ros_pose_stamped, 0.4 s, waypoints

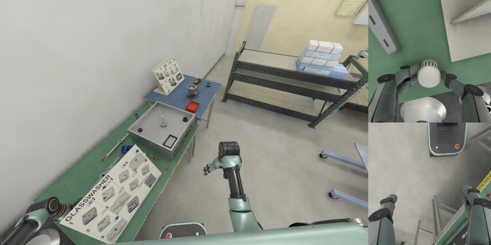R 395 -213 954, 0 0 -100, 0 100 0, 126, tips 0 -75 146, 12 74 147, -12 74 147. L 260 567 804, 1 0 -100, -78 -63 0, 38, tips 0 28 146, 12 -27 147, -12 -28 147. Base. Camera 131 -3 1661, 67 -5 -74, -7 -100 0
right_pose: {position: {x: 0.3947, y: -0.2133, z: 0.9540}, orientation: {x: 0.000, y: -1.000, z: 0.001, w: 0.001}}
right_gripper: {position: 0.1261}
right_thumb: {thumb_x: 0.0000, thumb_y: -0.0749, thumb_z: 0.1456}
right_index: {index_x: 0.0115, index_y: 0.0736, index_z: 0.1467}
right_middle: {middle_x: -0.0115, middle_y: 0.0736, middle_z: 0.1467}
left_pose: {position: {x: 0.2600, y: 0.5670, z: 0.8042}, orientation: {x: 0.902, y: -0.431, z: 0.003, w: 0.000}}
left_gripper: {position: 0.0381}
left_thumb: {thumb_x: 0.0000, thumb_y: 0.0279, thumb_z: 0.1458}
left_index: {index_x: 0.0115, index_y: -0.0270, index_z: 0.1471}
left_middle: {middle_x: -0.0115, middle_y: -0.0276, middle_z: 0.1472}
base: {forward: 0.0000, left: 0.0000, turn_left: 0.000}

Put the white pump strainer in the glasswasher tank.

right_pose: {position: {x: 0.3945, y: -0.2134, z: 0.9541}, orientation: {x: 0.000, y: -1.000, z: 0.000, w: 0.001}}
left_pose: {position: {x: 0.2598, y: 0.5668, z: 0.8043}, orientation: {x: 0.902, y: -0.431, z: 0.003, w: 0.000}}
left_gripper: {position: 0.0210}
left_thumb: {thumb_x: 0.0000, thumb_y: 0.0120, thumb_z: 0.1403}
left_index: {index_x: 0.0115, index_y: -0.0163, index_z: 0.1434}
left_middle: {middle_x: -0.0115, middle_y: -0.0159, middle_z: 0.1435}
base: {forward: 0.0001, left: 0.0000, turn_left: 0.000}
